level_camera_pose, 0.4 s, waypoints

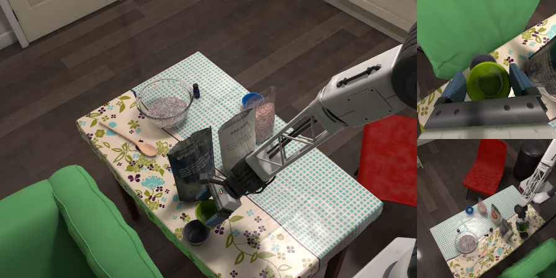R -102 1165 686, -73 64 -24, -31 0 95, 82. Camera 1284, -6 77 63, 100 8 0
R475791422427564476469500595082

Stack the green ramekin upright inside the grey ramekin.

R467792416427564476469500595073
